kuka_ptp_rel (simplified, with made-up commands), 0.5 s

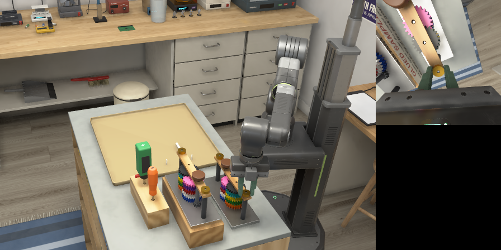R joints -69 46 53 1 81 165, 316 559 129, 0 0 -100, -99 11 0, 25. Torso joints 393. Base. Camera 657 1628 1084, -12 -83 -55, -99 12 3

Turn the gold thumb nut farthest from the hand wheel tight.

PTP_REL {A1 -0.03, A2 -0.05, A3 0.03, A4 -0.07, A5 -0.06, A6 -6.00}
GRIP(34.8)
